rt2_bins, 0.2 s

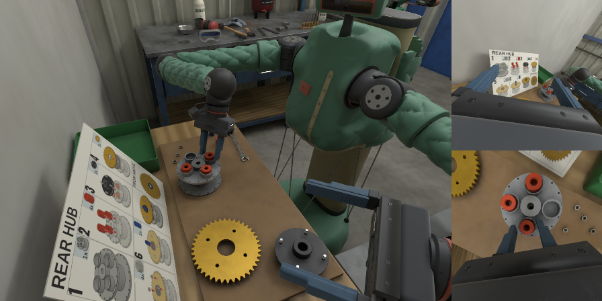R 645 104 104, 29 18 -94, 52 -85 0, 42. L 715 551 346, 59 -80 -7, -79 -60 12, 110. Camera 882 673 616, -35 -69 -63, -88 47 -1

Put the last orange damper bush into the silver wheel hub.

0 123 122 137 126 129 126 157 128 128 128 128 128 128 0
